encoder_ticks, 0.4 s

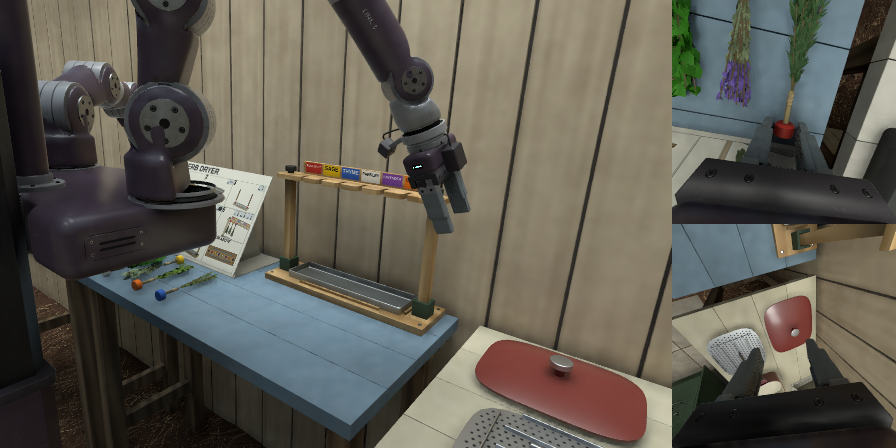R joints 45 3 35 104 -1 13 49, 364 -489 1121, 31 -31 -90, 95 0 32, 60. L joints 41 70 19 61 -8 36 -33, 392 496 836, -14 -1 -99, -1 100 0, 33. Torso joints 827. Base. Camera -288 -724 1277, 78 56 -26, 59 -80 5
2557,2084,2444,3226,2042,2193,2603,60,2509,2841,2261,2747,1957,2463,1668,33,827,0,0,2048

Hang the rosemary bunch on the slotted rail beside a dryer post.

2557,2084,2445,3226,2042,2193,2602,60,2509,2841,2262,2747,1954,2457,1671,18,827,0,0,2048
